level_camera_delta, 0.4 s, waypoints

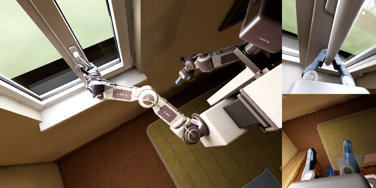R 262 772 425, 0 100 0, 87 0 49, 72. L -281 655 441, -41 31 86, 87 -16 47, 6. Base. Camera 2161, 0 92 39, 100 0 0

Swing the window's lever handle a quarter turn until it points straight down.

R498500500500500500500 L479501488490499518494 B500500500
